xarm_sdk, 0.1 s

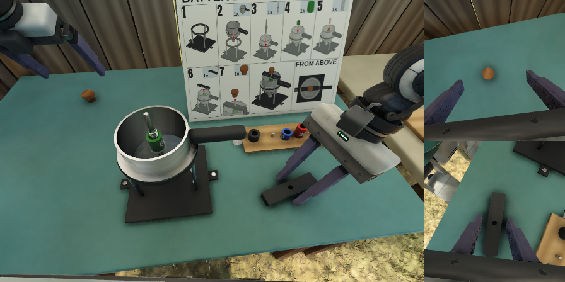R 319 -159 21, -15 34 -93, 91 42 0, 48. L 570 361 122, 42 4 -91, 9 -100 0, 128. Base. Camera 145 2 396, 61 2 -79, 3 -100 0
right.set_servo_cartesian([319.5, -159.0, 21.4, 179.9, -21.9, 114.7])
right.set_gripper_position(322)
left.set_servo_cartesian([570.0, 360.7, 121.7, 179.9, -25.2, 5.3])
left.set_gripper_position(848)
base.move(0.0, 0.0, 0.0)

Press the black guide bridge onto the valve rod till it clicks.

right.set_servo_cartesian([319.2, -158.8, 21.3, 179.9, -21.9, 114.6])
right.set_gripper_position(56)
left.set_servo_cartesian([569.9, 360.7, 121.7, 179.9, -25.2, 5.3])
